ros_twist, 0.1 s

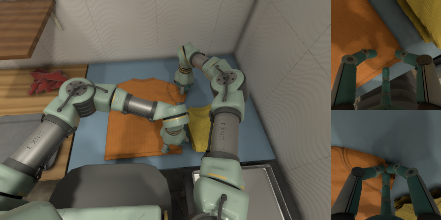R 642 -253 13, 0 0 -100, -69 -72 0, 2, tips 0 -9 144, 7 5 143, -7 5 143. L 350 -181 32, 0 0 -100, -13 -99 0, 45, tips 0 31 147, 27 -15 147, -26 -15 147. Base. Camera 93 -147 729, 52 -1 -86, -3 -100 0

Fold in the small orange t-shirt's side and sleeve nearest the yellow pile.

right_twist: {linear: {x: 0.000, y: 0.000, z: 0.000}, angular: {x: 0.00, y: 0.00, z: 0.00}}
right_gripper: {position: 0.024}
right_thumb: {thumb_x: 0.000, thumb_y: 0.000, thumb_z: 0.000}
right_index: {index_x: 0.000, index_y: 0.000, index_z: 0.000}
right_middle: {middle_x: 0.000, middle_y: 0.000, middle_z: 0.000}
left_twist: {linear: {x: 0.002, y: -0.006, z: -0.002}, angular: {x: 0.01, y: 0.01, z: -0.58}}
left_gripper: {position: 0.048}
left_thumb: {thumb_x: 0.000, thumb_y: 0.000, thumb_z: 0.000}
left_index: {index_x: 0.000, index_y: 0.000, index_z: 0.000}
left_middle: {middle_x: 0.000, middle_y: 0.000, middle_z: 0.000}
cmd_vel: {linear: {x: 0.000, y: 0.000}, angular: {z: 0.00}}
